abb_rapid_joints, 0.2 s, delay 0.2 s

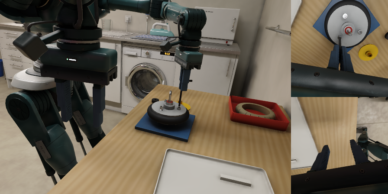R joints 47 97 -53 121 92 -84 115, 316 -431 193, -1 0 -100, -100 0 1, 49. L joints 86 -2 -94 65 -92 84 89, 491 -71 150, 0 -1 -100, -37 93 -1, 5. Torso joints 438. Base. Camera 477 -728 371, -15 91 -38, 98 19 6
T_ROB_R: MoveAbsJ [47.3,97.3,-52.9,120.9,91.6,-83.7,115.3], vmax, fine, tool0;
T_ROB_R: g_MoveTo 48.9;
T_ROB_L: MoveAbsJ [85.7,-2.1,-94.3,65.0,-92.0,84.1,88.9], vmax, fine, tool0;
T_ROB_L: g_MoveTo 5.3;
Set_torso [437.8];
Set_base [0.0,0.0,0.0];

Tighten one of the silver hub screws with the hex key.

T_ROB_L: MoveAbsJ [85.4,-1.3,-93.9,66.4,-92.4,84.1,138.1], vmax, fine, tool0;
T_ROB_L: g_MoveTo 0.0;
